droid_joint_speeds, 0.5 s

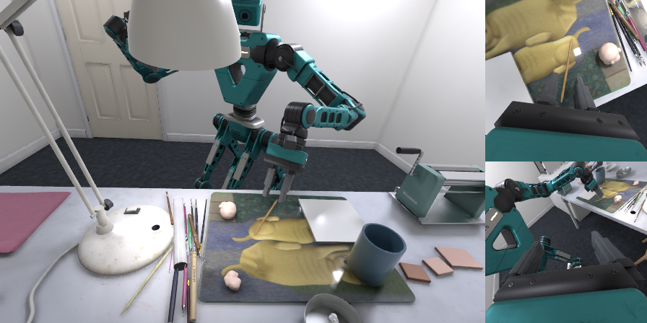R joints 56 35 -32 102 -58 90 -31, 385 -65 304, -34 84 -42, 93 25 -26, 94. L joints -4 61 7 107 -129 75 25, 442 470 57, 45 10 -89, 21 -98 0, 32. Torso joints 130. Camera 845 673 394, -69 -54 -49, -65 76 8

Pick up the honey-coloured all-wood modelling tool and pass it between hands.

[0.00, 0.00, 0.00, 0.00, 0.00, 0.00, 0.00, 0.00, 0.03, -0.08, -0.15, -0.13, -0.09, -0.11, -0.03, 0.94, 0.000]
